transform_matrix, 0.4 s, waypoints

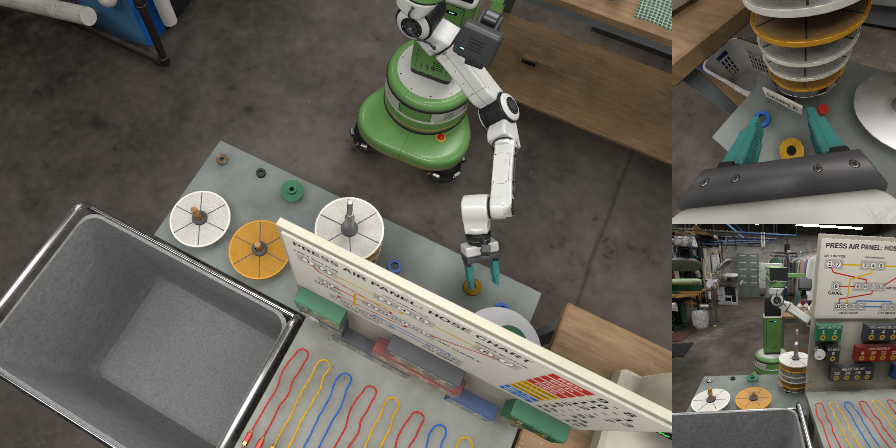R 862 463 135, 62 49 -62, 62 -78 0, 62. Base. Camera 1382 263 1548, -33 -17 -93, -44 90 -1
matrix: 0.482 0.622 0.617 0.862 0.383 -0.783 0.490 0.463 0.788 0.000 -0.616 0.135; gripper: 0.062
base: 0.000 0.000 0.000

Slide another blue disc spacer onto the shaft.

matrix: 0.363 0.806 0.467 0.875 0.494 -0.591 0.637 0.559 0.790 -0.001 -0.613 0.055
